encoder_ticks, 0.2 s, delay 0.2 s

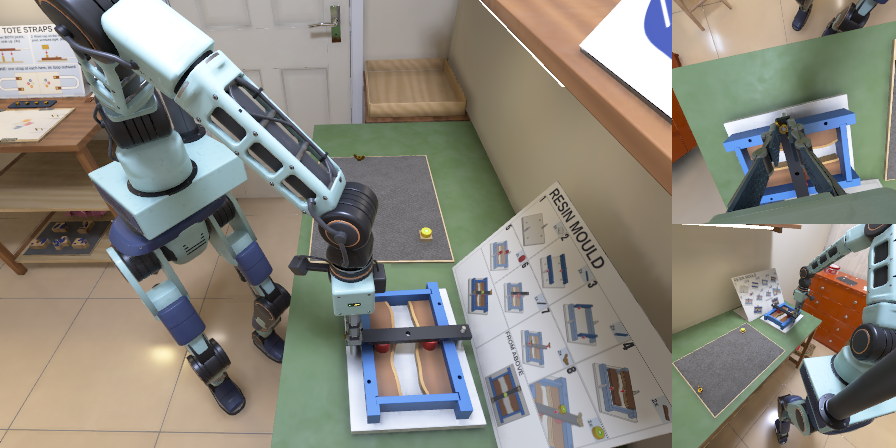R joints 18 44 29 99 -29 44 -19, 546 29 108, 1 0 -100, -69 72 -1, 14. Torso joints 405. Base. Camera 765 -233 709, -49 52 -70, 76 65 -4
2250,2549,2372,3175,1719,2543,1833,14,405,0,0,2048

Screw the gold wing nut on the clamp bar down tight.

2221,2540,2336,3175,1752,2535,1946,8,405,0,0,2048
